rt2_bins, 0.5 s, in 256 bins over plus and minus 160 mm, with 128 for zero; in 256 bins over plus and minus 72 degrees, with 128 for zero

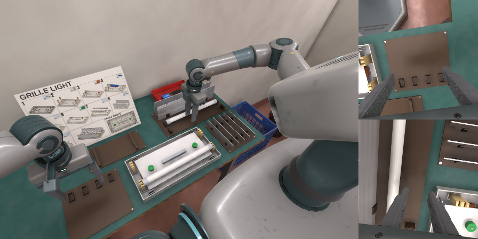R 568 -172 69, -1 0 -100, -100 -3 1, 40. L 395 344 166, 0 0 -100, -3 100 0, 100. Base. Camera 54 221 734, 57 -37 -73, -51 -86 3

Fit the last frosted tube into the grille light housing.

0 166 93 121 128 128 128 174 128 128 128 128 128 128 57 128 128 128
